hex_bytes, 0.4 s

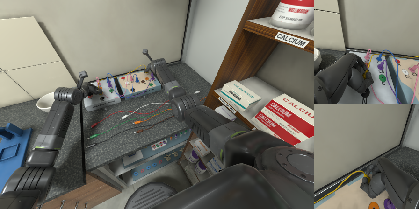R -75 473 744, -62 73 30, 43 -1 90, 2, tips 22 34 106, 19 57 109, 7 45 63, -10 43 56, -22 42 51. L -329 471 526, 48 73 49, 71 1 -71, 1, tips 24 -35 106, 19 -56 108, 7 -45 63, -10 -42 56, -22 -42 51. Base. Camera 532, 0 75 66, 100 0 0

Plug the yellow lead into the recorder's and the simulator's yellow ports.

7FF7FE7FA800800800FED8008008008008008008008008008008008008008008007D080B82D800800800FF7800800800800800800800800800800800800800800800800800800
